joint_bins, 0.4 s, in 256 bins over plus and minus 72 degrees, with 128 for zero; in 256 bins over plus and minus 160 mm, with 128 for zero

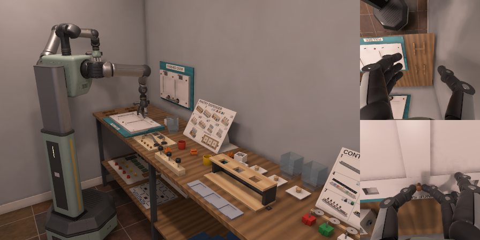R joints 85 40 -111 82 -65 0 75, 567 -283 876, 0 1 -100, 53 85 1, 9, tips 0 -16 144, 23 78 145, 0 10 146, -23 78 145. L joints 140 19 -133 83 -76 49 13, 577 191 1272, -1 0 -100, 63 77 -1, 76, tips 0 48 145, 23 -46 147, 0 -46 146, -23 -46 147. Torso joints 825. Base. Camera -1406 -1533 1619, 86 39 -32, 42 -91 0

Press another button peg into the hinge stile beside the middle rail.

127 127 128 127 129 128 128 0 128 128 128 128 128 128 128 128 128 128 128 128 128 128 128 128 128 128 128 155 128 128 128 128 128 128 128 128 128 128 128 128 128 128 128 128
